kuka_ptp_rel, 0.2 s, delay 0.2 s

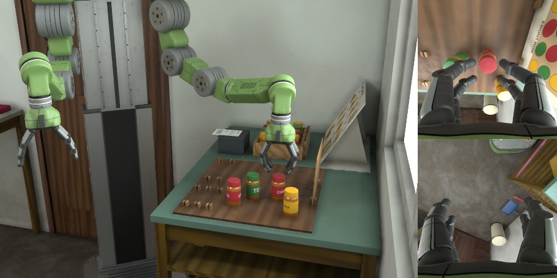R joints 9 -24 84 57 109 161 9, 462 -260 1021, 0 0 -100, 0 100 0, 126, tips 18 -74 147, 18 74 147, -18 74 147, -18 -74 147. L joints 27 15 45 40 136 125 -14, 541 428 921, 0 0 -100, 55 84 0, 40, tips 19 28 146, 18 -28 146, -18 -28 147, -18 28 147. Torso joints 784. Base. Camera 1774 -181 1502, -90 28 -33, 30 95 -2

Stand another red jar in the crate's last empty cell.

L: PTP_REL {A1 -0.02, A2 0.33, A3 -1.47, A4 0.04, A5 0.98, A6 -1.71, A7 1.01}
L: GRIP(24.7)
L: SET_thumb({thumb_x 0.0, thumb_y -8.2, thumb_z 0.1})
L: SET_index({index_x 0.0, index_y 9.1, index_z 0.1})
L: SET_middle({middle_x 0.0, middle_y 9.7, middle_z 0.0})
L: SET_ring({ring_x 0.0, ring_y -9.7, ring_z 0.0})
